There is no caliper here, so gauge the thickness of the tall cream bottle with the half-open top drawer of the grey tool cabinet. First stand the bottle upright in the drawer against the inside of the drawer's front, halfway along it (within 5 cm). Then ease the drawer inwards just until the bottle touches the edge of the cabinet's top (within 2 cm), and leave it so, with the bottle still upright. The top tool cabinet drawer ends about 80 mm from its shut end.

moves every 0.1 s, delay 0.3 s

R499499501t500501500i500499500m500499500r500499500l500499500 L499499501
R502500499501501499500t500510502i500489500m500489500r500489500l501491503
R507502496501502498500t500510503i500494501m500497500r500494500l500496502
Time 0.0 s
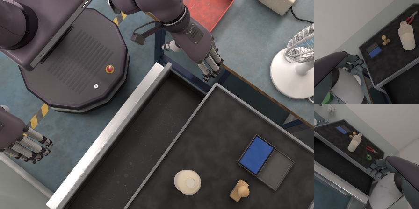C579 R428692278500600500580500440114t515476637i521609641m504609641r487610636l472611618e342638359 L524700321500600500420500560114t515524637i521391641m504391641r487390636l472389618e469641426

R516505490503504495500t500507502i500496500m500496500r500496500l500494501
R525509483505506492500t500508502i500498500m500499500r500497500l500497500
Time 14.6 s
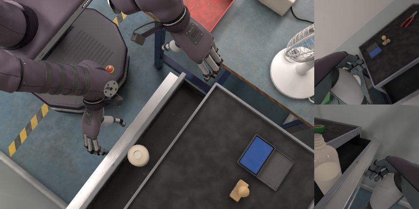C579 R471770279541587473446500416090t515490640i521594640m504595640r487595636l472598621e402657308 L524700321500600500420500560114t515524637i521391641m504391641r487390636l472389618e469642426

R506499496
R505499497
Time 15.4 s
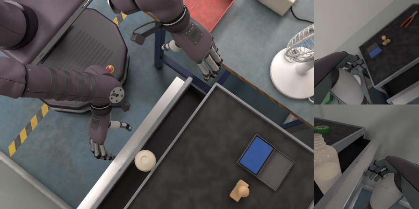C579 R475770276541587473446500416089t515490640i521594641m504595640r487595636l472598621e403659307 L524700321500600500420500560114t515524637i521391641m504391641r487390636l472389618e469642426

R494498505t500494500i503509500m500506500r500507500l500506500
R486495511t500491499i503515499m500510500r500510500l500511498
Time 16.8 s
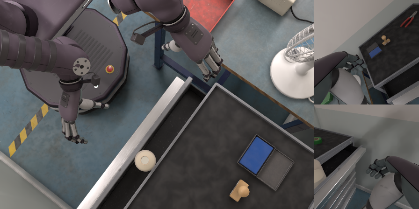C579 R457750290542587473447500415110t515480639i521605640m504604640r487605636l472606621e381643322 L524700321500600500420500560114t515524637i521391641m504391641r487390636l472389618e469642426

hold
hold
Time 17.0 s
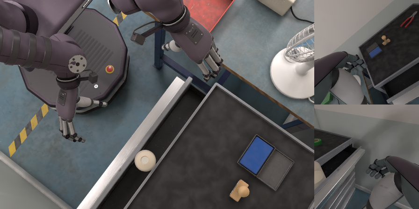C579 R456747291542587473447500415110t515480639i521605640m504604640r487605636l472606621e379642324 L524700321500600500420500560114t515524637i521391641m504391641r487390636l472389618e469642426

hold
hold
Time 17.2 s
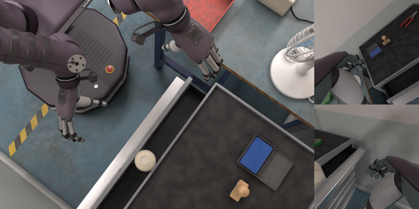C579 R456747291542587473447500415110t515480639i521605640m504604640r487605636l472606621e379642324 L524700321500600500420500560114t515524637i521391641m504391641r487390636l472389618e469642426

hold
hold
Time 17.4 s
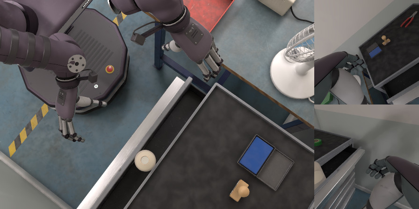C579 R456747291542587473447500415110t515480639i521605640m504604640r487605636l472606621e379642324 L524700321500600500420500560114t515524637i521391641m504391641r487390636l472389618e469642426

hold
hold
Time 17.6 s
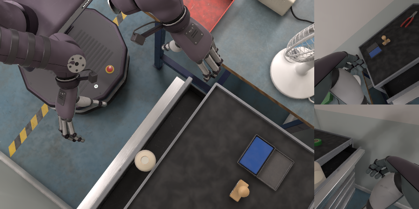C579 R456747291542587473447500415110t515480639i521605640m504604640r487605636l472606621e379642324 L524700321500600500420500560114t515524637i521391641m504391641r487390636l472389618e469642426

hold
hold
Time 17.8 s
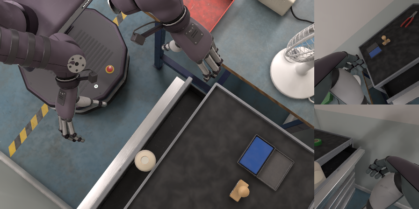C579 R456747291542587473447500415110t515480639i521605640m504604640r487605636l472606621e379642324 L524700321500600500420500560114t515524637i521391641m504391641r487390636l472389618e469642426

hold
hold
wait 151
done
